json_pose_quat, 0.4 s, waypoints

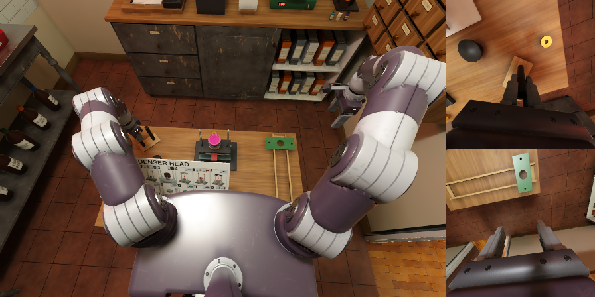R 481 -402 313, 0 0 -100, 100 -1 0, 67. L 475 449 91, 1 0 -100, 53 85 0, 17. Base. Head 3 63. Camera 7 4 934, 45 2 -89, 5 -100 0
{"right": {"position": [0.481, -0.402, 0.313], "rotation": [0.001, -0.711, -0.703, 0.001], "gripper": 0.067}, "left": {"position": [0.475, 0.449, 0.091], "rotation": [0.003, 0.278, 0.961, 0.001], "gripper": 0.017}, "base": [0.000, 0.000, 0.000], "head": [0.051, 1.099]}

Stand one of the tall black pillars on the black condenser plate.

{"left": {"position": [0.473, 0.438, 0.243], "rotation": [0.002, 0.123, 0.992, -0.002], "gripper": 0.000}, "head": [0.050, 1.097]}
